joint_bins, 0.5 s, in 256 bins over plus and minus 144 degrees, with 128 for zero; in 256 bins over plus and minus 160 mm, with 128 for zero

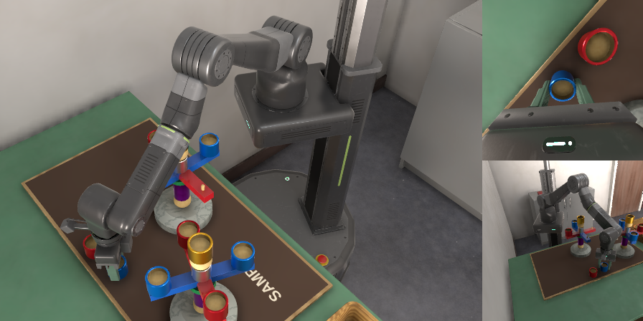R joints -44 71 49 0 60 60, 592 430 36, 0 0 -100, -26 -97 0, 47. Torso joints 489. Base. Camera 516 1183 1147, -19 -66 -73, -97 26 2

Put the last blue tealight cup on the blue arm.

128 125 128 128 131 128 85 128 128 128 128
